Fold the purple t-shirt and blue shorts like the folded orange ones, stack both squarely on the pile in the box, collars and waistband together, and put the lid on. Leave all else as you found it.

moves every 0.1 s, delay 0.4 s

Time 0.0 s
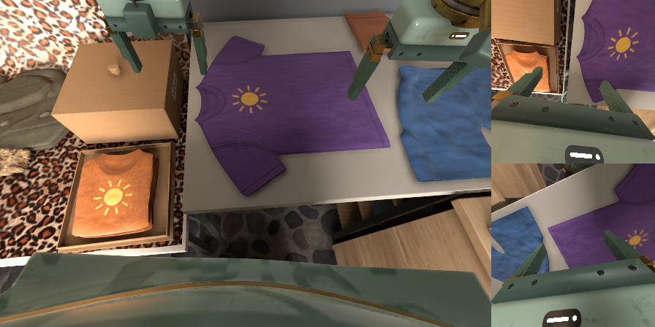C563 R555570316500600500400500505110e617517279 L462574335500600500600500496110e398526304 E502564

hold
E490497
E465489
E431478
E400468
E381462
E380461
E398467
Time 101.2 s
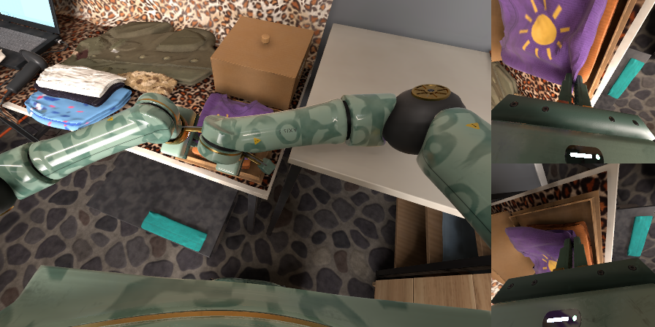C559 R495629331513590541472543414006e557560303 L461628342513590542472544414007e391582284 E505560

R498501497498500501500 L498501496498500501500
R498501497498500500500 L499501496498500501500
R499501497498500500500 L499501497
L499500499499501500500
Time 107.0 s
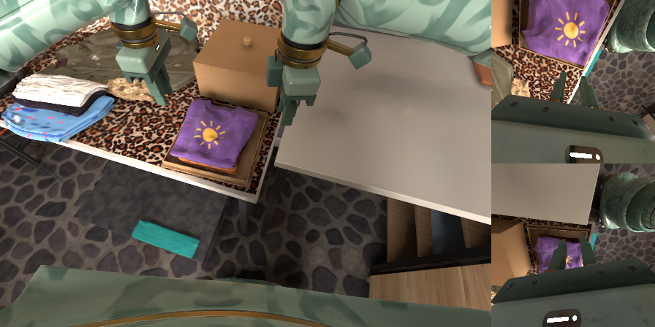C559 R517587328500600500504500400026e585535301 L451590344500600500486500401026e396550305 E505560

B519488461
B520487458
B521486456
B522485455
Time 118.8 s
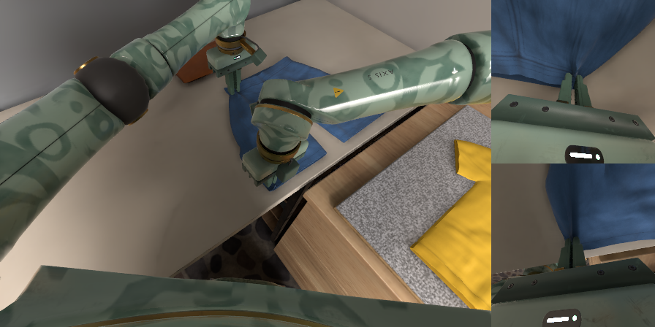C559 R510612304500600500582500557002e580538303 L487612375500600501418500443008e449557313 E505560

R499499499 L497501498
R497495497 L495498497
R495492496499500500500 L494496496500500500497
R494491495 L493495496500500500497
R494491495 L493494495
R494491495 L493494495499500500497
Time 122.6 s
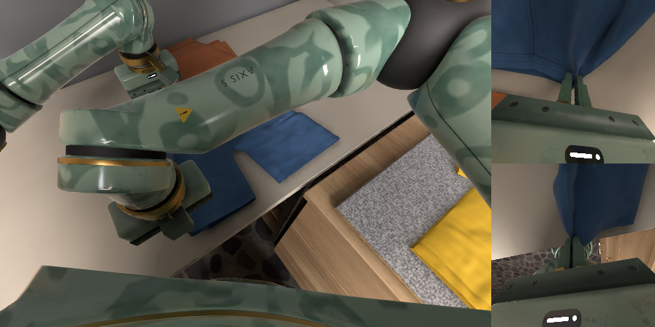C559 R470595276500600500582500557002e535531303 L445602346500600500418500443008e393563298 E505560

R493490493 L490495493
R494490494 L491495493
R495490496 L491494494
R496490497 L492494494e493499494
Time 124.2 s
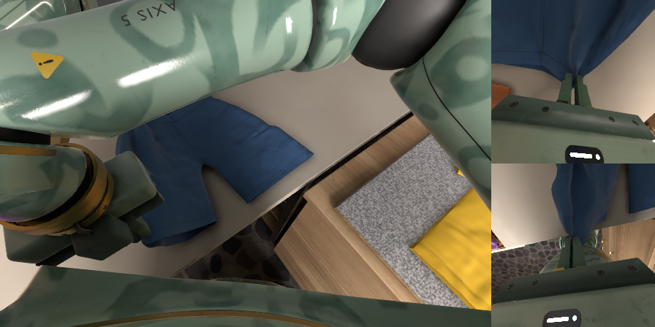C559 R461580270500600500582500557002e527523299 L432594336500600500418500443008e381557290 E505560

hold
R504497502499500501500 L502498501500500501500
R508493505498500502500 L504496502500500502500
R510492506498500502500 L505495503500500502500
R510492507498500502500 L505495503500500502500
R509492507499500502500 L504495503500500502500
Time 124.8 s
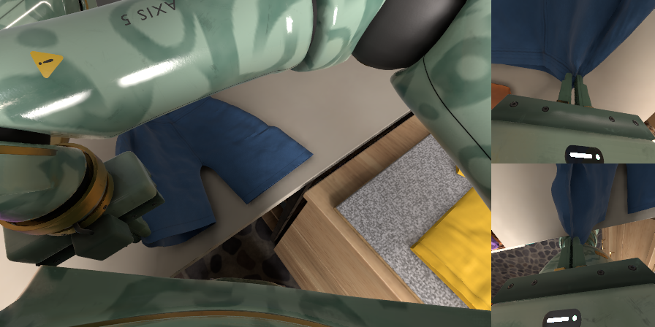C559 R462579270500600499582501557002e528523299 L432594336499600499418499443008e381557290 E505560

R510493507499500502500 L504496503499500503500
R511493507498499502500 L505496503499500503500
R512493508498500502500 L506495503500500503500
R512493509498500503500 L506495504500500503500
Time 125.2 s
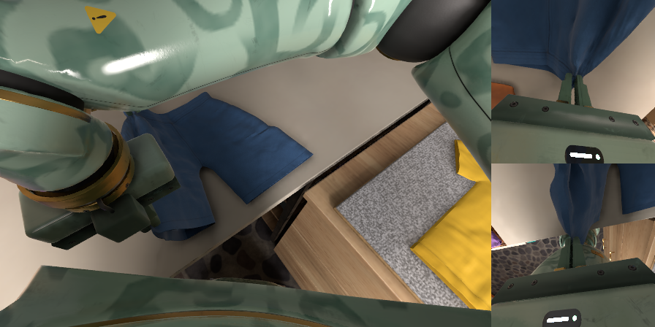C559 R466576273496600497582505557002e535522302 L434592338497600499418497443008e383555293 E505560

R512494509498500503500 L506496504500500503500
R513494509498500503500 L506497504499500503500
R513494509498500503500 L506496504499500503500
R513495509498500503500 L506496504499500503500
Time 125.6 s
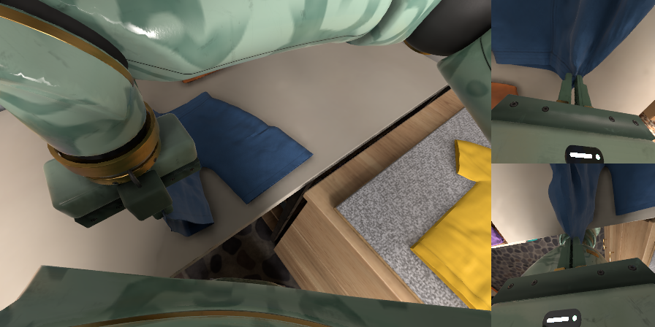C559 R470573277492600494582510557002e543522304 L436591340492600498418493443008e387552297 E505560

R513496510498500503500 L507496504500500504500
R514496510498500503500e521508502 L507497505500500504500
R514496510498500503500 L507497505500500503500e509489508
R515497511498500503500 L507497505499500503500e509486508
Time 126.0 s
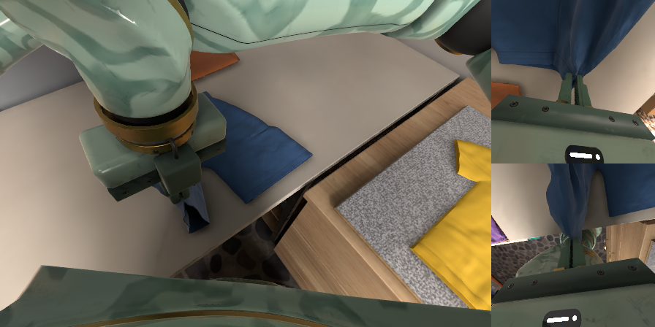C559 R476571281488599491581515556002e552524305 L439590341488599496419488443008e390550300 E505560

R515497510497500503500 L507497504499500504500e511488508
R515498510497500504500 L507498504499500504500e512491508
R514498511498500504500 L508498505500500504500e513492508
R514499511498500504500 L508499505500500504500e513490508
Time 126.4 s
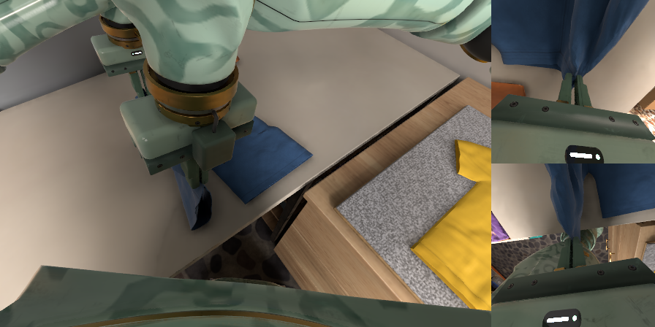C559 R482569286483598488580521556002e561527305 L442588344483598496419483443008e395545304 E505560

R515499511497499504500 L507499505499500504500e514489508
R515501511496500505500 L508500505499500504500e515490508
R515503512496500505500 L508500506499500505500
R515505512496500505500 L508501506499500506500
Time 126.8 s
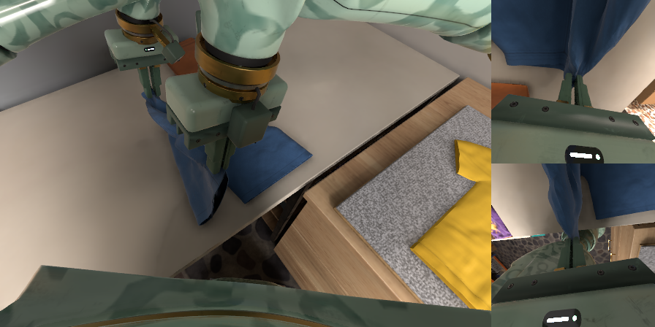C559 R488569291477596484579527555002e571530304 L445588346477597494421478443008e400541308 E505560

R515506511496500506500 L508502506499500505500
R515508511496500506500 L509503505499500505500
R515509511497500506500 L508503505499500505500e519494506
R515509511497500505500 L508503506500500505500e520493506
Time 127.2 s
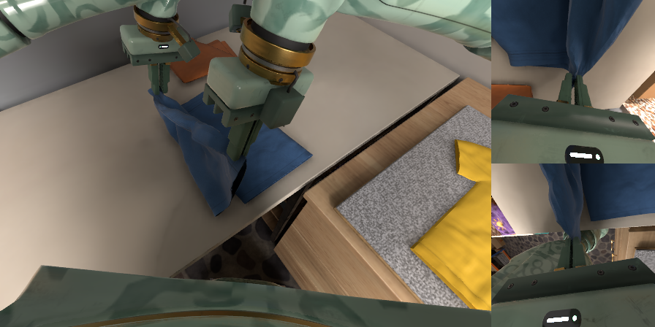C559 R495570296471593479576536553002e581535302 L448589349469595492423470444008e407538311 E505560

R515510511496500505500 L508503506500500505500e519495505
R514511511496500505500 L508504505499500505500
R513511511496500506500 L507505505499500505500
R513511510496500506500 L507505505499500505500
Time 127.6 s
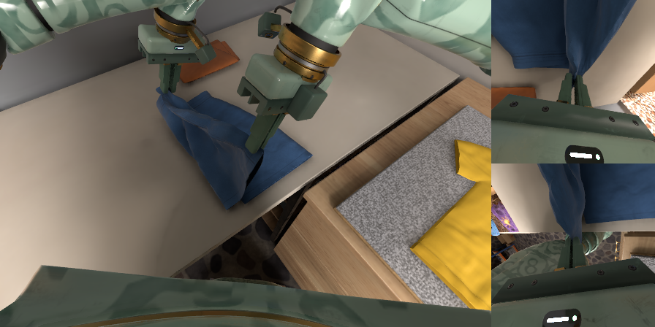C559 R502575301463589474573546551002e590541298 L452591351462592490425464445008e415536314 E505560

R512511509497500505500 L507504504499500505500
R511511509497500505500 L506504504499500505500
R511511509497500505500 L506505504499500504500
R510511508497500504500 L505505504499500504500
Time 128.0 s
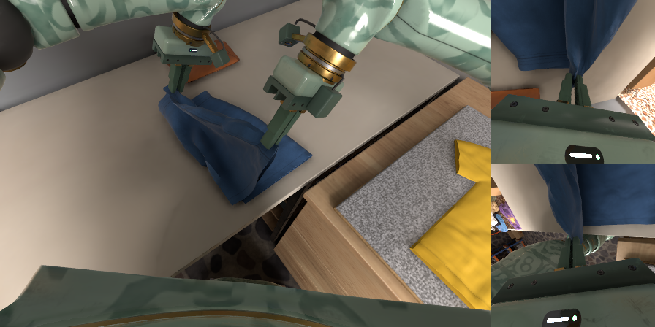C559 R508579306455584468569555548002e597547294 L455593354456589488428457445008e424536316 E505560

R510512508497500504500 L505505504500500504500
R509512507497500504500 L505506503500500504497e518500501
R509513507497500504500 L504507503499500504500e518500500
R508513507497500504500 L504506503499500504500
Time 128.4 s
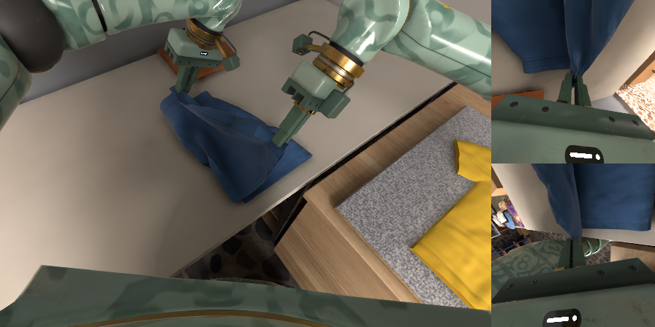C559 R512585310450579464564562545002e600551291 L458595356450585486431451446008e432537317 E505560

R507514506497501504500 L504506503499500503500
R507513505498501504500 L503506503500500503500
R507512505498500503500 L503506502500500503500
R506512505498500503500 L503506502500501503500
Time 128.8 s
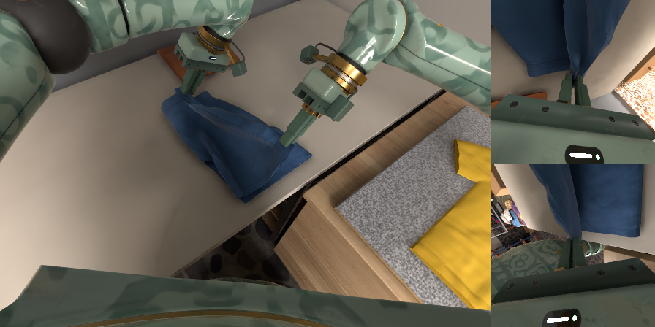C559 R516591313445574461560567542002e602555289 L460598357445582485435446447007e440538317 E505560

R505512504498500503500 L503506503499501503500
R505512504498500503500 L503505503499500503500
R505512503 L503504502500500502500
R504512502499500502500 L502505501500500502500
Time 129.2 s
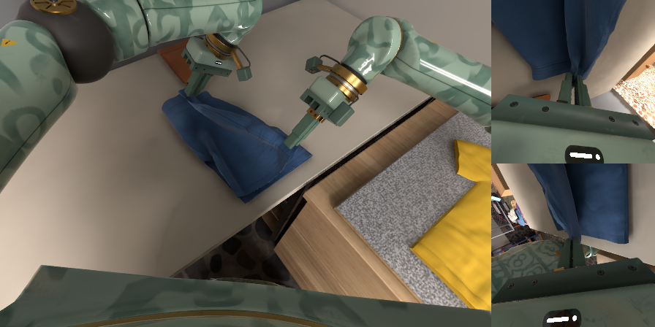C559 R519596315441569459557572539002e603559287 L461601359441579484437443448007e445542316 E505560

R503511503499500502500 L501505501
R503510503499500502500 L501504502500500501500
R502509502499500502500 L502503501500500501500
R501505501 L501502500
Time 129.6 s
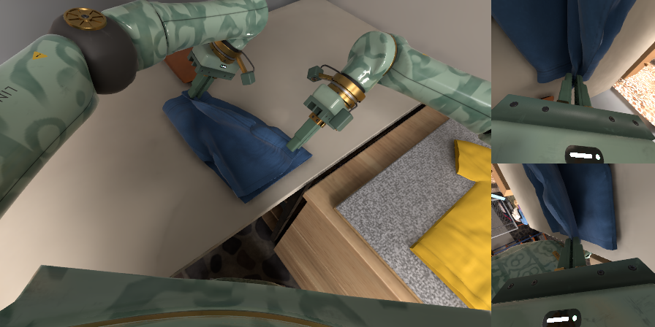C559 R521602317439566457555575538002e603561287 L462604360438577483439440448007e452545315 E505560

hold
R500499499
hold
hold
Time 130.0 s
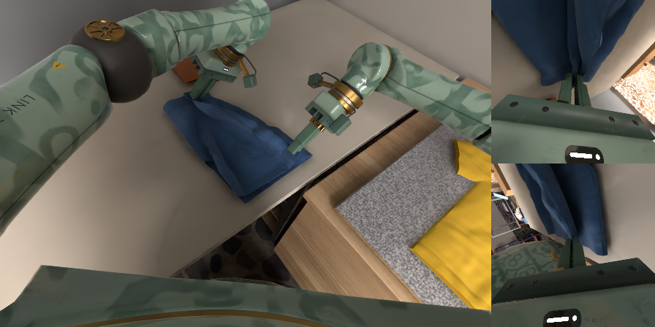C559 R522606318437564456553577537002e602563286 L463605360437576483440439448007e455547314 E505560

L500499500
hold
hold
R500500500500500500522 L500499499500500500521
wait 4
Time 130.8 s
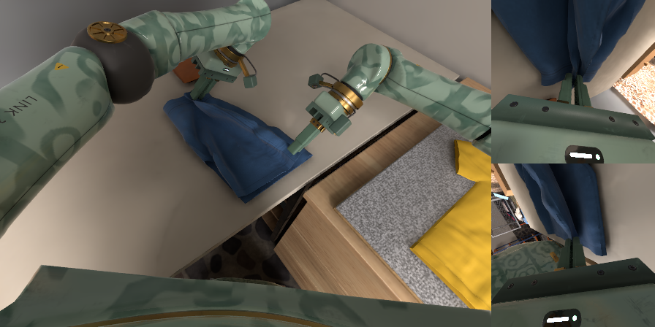C559 R523606318437564456553577537002e602563286 L463605361437576483440439448007e455547314 E505560

hold
hold
hold
R502499500501500499500 L502500501501500498500
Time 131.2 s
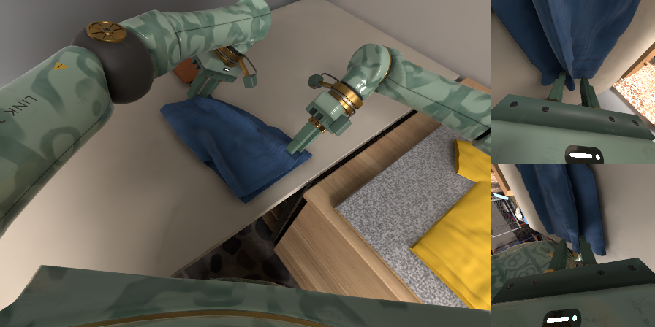C559 R523606318437564456553577537024e602563286 L463605361437576483440439448028e455547314 E505560

R505499502502500498500 L504501502501500497500
R506499503502500497500 L505500502501500495500
R507499504502500497500 L505499502501501494500
R507498505502500497500 L505498503502500494500
R508497505502500496500 L505498503502500494500
R508497505503500496500 L506498502502500493500
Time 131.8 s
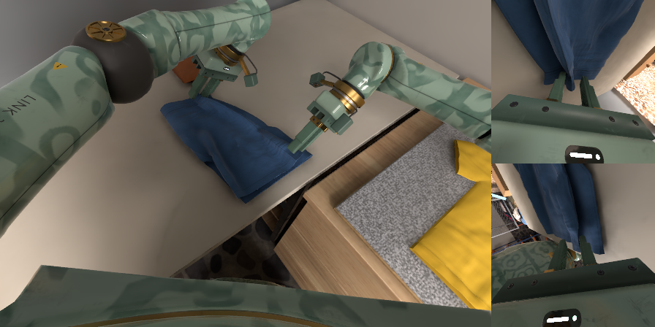C559 R524606319439567457555575538024e602562286 L464606361440579484438442448028e455547314 E505560

R507497505503500496500 L506497502502500493500
R507496505503501495500 L504496501502499492500
R507495506503502493500 L504495501503499492500
R506494506504503491500 L504493500504497492500
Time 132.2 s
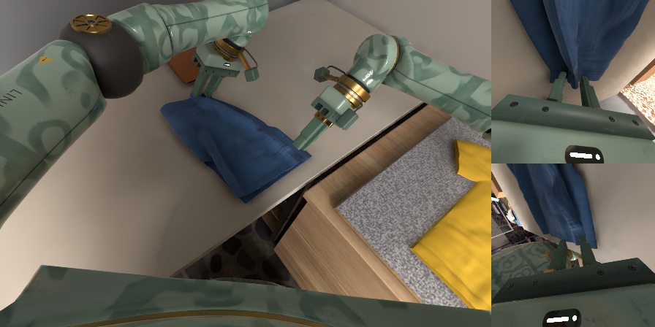C559 R528605321442571460558570541024e603559287 L467605363448584486432450446028e451545315 E505560

R506492507505504490500 L504492499504496491500
R506490507504504490500 L504491498503495491500
R505489507504504490500 L504489498503495492500
R504488506504504490500 L505488497503496492500
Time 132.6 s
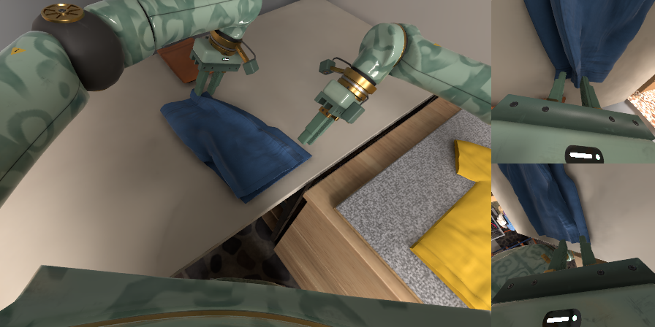C560 R531603324449578465566562542024e604555288 L469603363458590489428460443028e444543316 E505560

R504488505504504490500 L504488497503496493500
R504487505503503491500 L504488496503496493500
R503487506503503492500 L504488496503496493500
R503488505503503493500 L503488497503497494500
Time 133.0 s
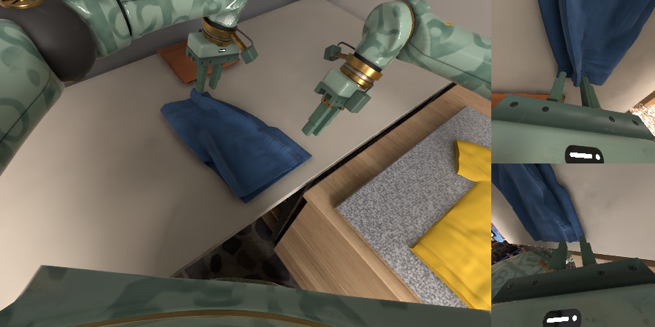C560 R533598327459587473577549541024e604550289 L471599363471595492428473436028e436540317 E505560

R502490504503502494500 L502490497502497495500
R501493502501501496500 L501494498
L501498499
hold
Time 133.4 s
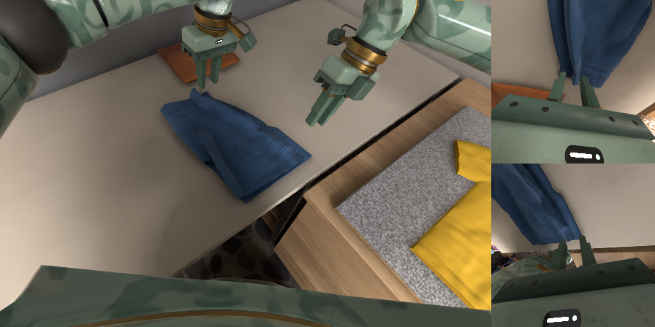C559 R535593330469593479584537540024e603544291 L472593361481598495430483431028e429537316 E505560

hold
hold
hold
L496500496501492499500
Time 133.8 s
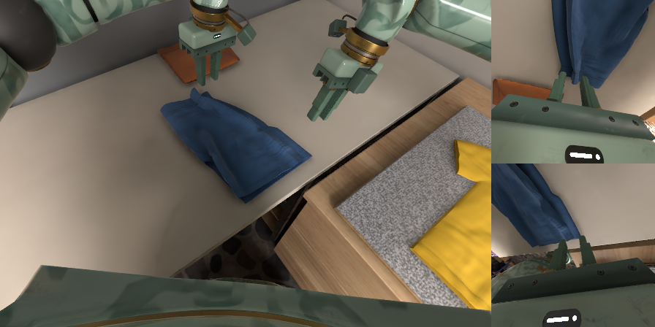C560 R535592331472594480586534539024e602542292 L473592361483598496430485430028e428536316 E505560

L492500493502485498503
L489500491502482498500
L490500492502482498500
L492500493502482498500
L492500493502482498503
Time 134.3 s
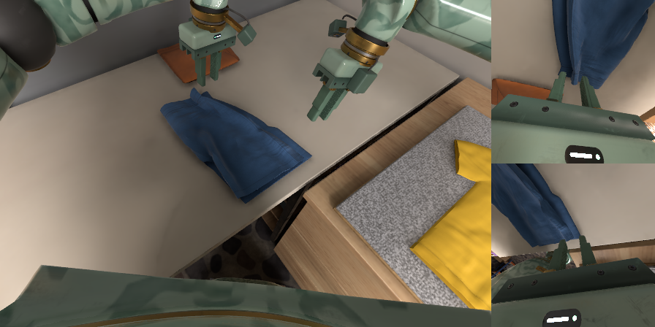C560 R535592331472594480586534539024e602542292 L472592360484599495436486425028e425536316 E505560

L492501492502482498500
L492501493502482498500
L492501494502483498500
L493502494502483498504
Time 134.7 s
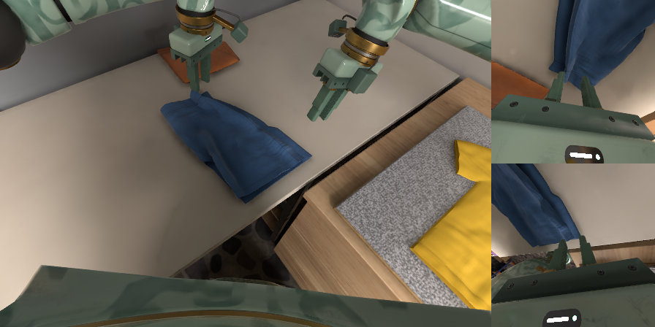C559 R535592331472594480586534539024e602542292 L468593357489599495458491410035e417534314 E505560

L494502494502482498500
L494502495502482498500
L493502495502482498500
L494503495502482498503
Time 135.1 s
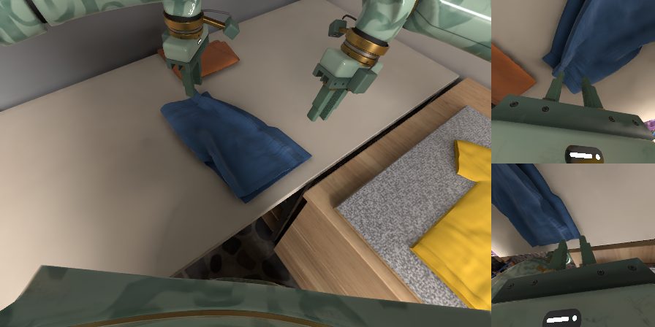C559 R535592331472594480586534539024e602542292 L465593354493600496483495402039e411534312 E505560

L494503496502482498500
L495503496502483498500
L495503496501485498500
L495505496501486499500
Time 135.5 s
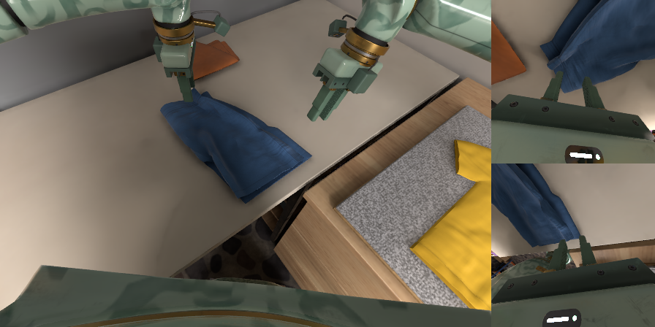C559 R535592331472594480586534539024e602542292 L462595352497600498510498401042e406533310 E505560

L495509496501487500500
L496512496500489500503
L496513497500490499500
L496513497500490500500
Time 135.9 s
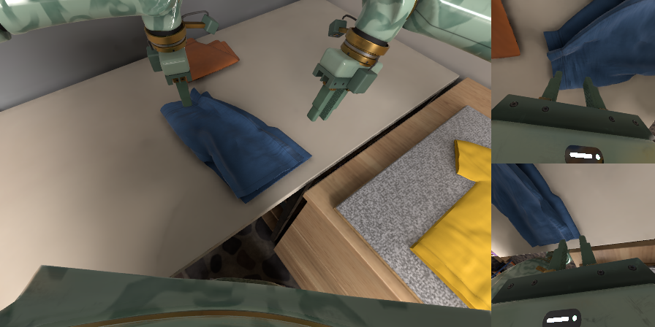C559 R535592331472594480586534539024e602542292 L460596350500600500534500406041e402533309 E505560

L497512498500491500500
L499510499500493500500
L502508502500495500500
L506506503
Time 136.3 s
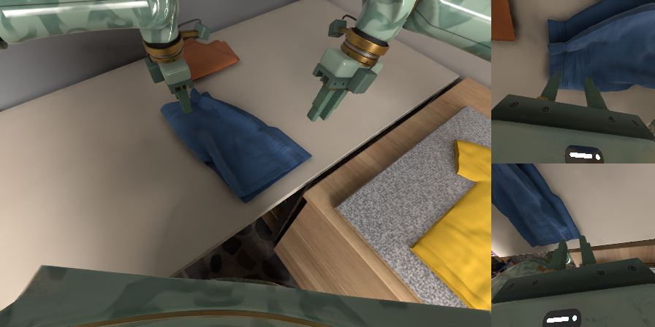C559 R535592331472594480586534539024e602542292 L458602349500600500550500413044e400535308 E505560

L509504505
L510503506
L510502506
L509501506
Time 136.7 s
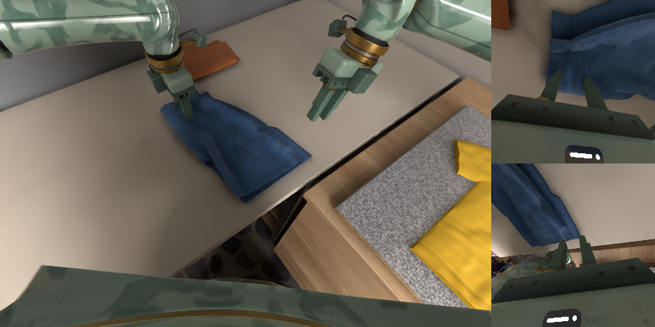C559 R535592331472594480586534539024e602542292 L458606349500600500558500418044e402537309 E505560

L509500506
L510500506
L510500506
L510500506e513498505
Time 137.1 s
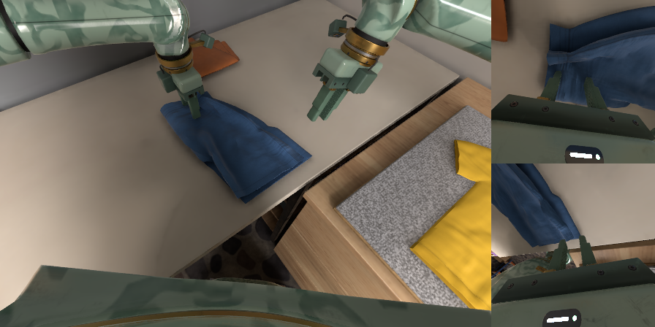C559 R535592331472594480586534539024e602542292 L462607352500600500558500418044e406538311 E505560

L510500506
L510500506
L509500506
L509500506
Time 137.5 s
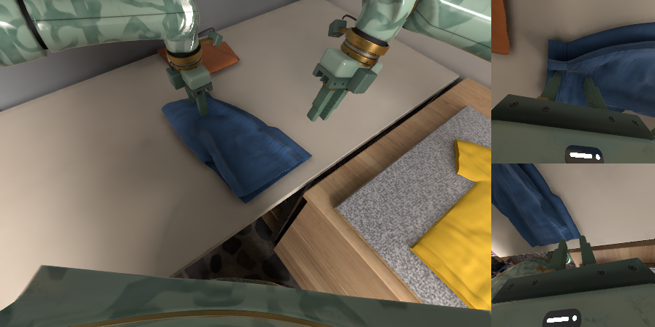C559 R535592331472594480586534539024e602542292 L466608355500600500558500418044e411538313 E505560

L509500506
L509500506
L508499505
L508499505
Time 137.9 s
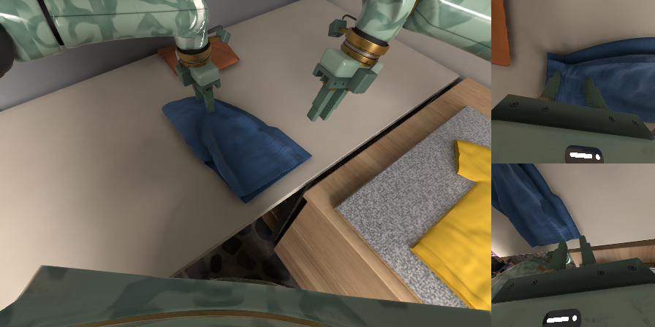C559 R535592331472594480586534539024e602542292 L470608358500600500558500418044e416538314 E505560

L507500505
L507500504
L507498504
L508496503
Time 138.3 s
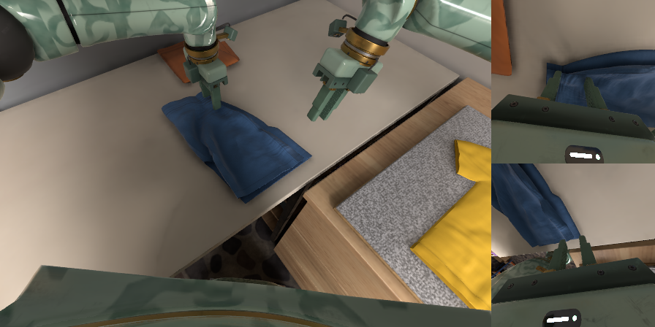C559 R535592331472594480586534539024e602542292 L474608360500600500558500418044e421539315 E505560

L507492502
L507489501
L506487500
L504487498
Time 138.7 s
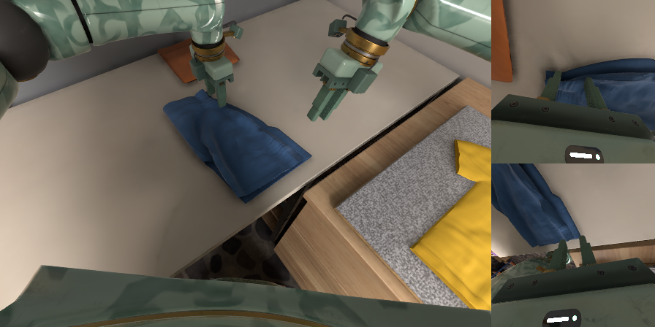C559 R535592331472594480586534539024e602542292 L477608363500600500558500418044e425539316 E505560

L502488496
L502488494
L502488493
L502488491
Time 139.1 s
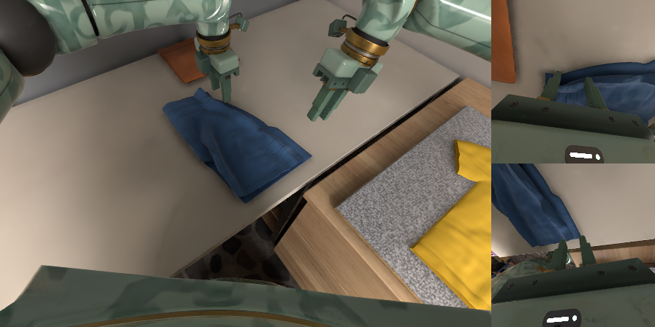C559 R535592331472594480586534539024e602542292 L480604363500600500558500418044e427537316 E505560

L501487490
L500487489
L500492492
hold
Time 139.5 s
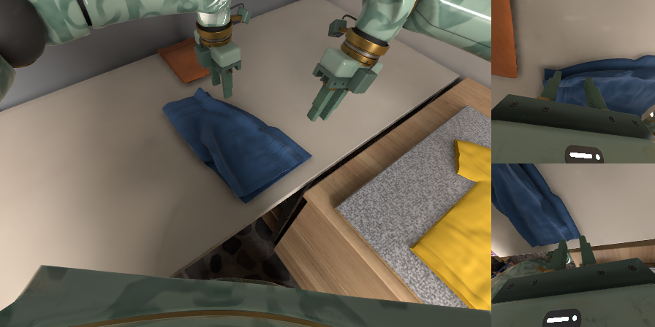C559 R535592331472594480586534539024e602542292 L481599361500600500558500418044e425534316 E505560

hold
hold
hold
R498500501501504499500 L497499495
